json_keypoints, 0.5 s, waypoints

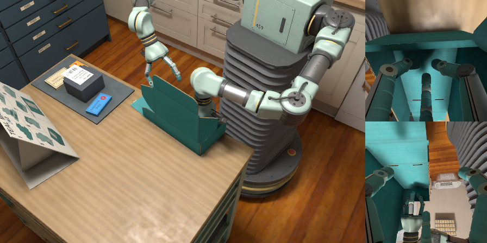R 457 -196 115, -1 57 -82, -87 39 29, 119, tips 0 -68 147, 58 34 147, -58 34 147. L 512 39 57, -1 0 -100, 86 51 -1, 22, tips 0 19 146, 17 -10 147, -17 -9 146. Base. Camera 1103 551 1031, -44 -46 -77, -71 70 -1
{"right": {"points": [459.0, -264.3, 212.9, 517.8, -222.9, 94.4, 396.6, -168.2, 134.8], "thumb": [0.0, -67.5, 146.6], "index": [58.4, 33.8, 146.6], "middle": [-58.5, 33.8, 146.8]}, "left": {"points": [513.0, 38.6, 176.6, 530.4, 49.5, 56.5, 494.2, 27.8, 56.7], "thumb": [0.0, 19.1, 146.4], "index": [16.6, -9.7, 146.6], "middle": [-16.6, -9.3, 146.3]}, "base": [0.0, 0.0, 0.000]}

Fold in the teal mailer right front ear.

{"right": {"points": [458.3, -264.2, 213.3, 517.1, -222.8, 94.7, 395.8, -168.0, 135.3], "thumb": [0.0, -67.6, 146.3], "index": [58.1, 33.8, 147.0], "middle": [-58.8, 34.0, 146.7]}, "left": {"points": [513.4, 38.2, 127.2, 531.7, 48.7, 7.2, 495.1, 26.9, 7.3], "thumb": [0.0, 19.4, 146.3], "index": [16.8, -9.9, 146.2], "middle": [-16.9, -9.4, 146.4]}, "base": [0.1, 0.0, 0.000]}
